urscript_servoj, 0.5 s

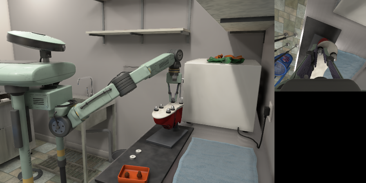R joints -2 124 -96 48 -60 108 140, 747 301 1117, 0 0 -100, 100 8 0, 17. Torso joints 616. Base. Camera 779 -895 1406, -19 96 -21, 98 20 0
servoj([-0.0412, 2.1674, -1.6674, 0.8430, -1.0496, 1.8913, 2.4350])
rq_move(220)
set_torso([0.616])
set_base([0.000, 0.000, 0.0000])

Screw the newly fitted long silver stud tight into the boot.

servoj([-0.0421, 2.1744, -1.6838, 0.8430, -1.0354, 1.8849, 2.9651])
rq_move(188)
set_base([0.000, 0.000, 0.0001])
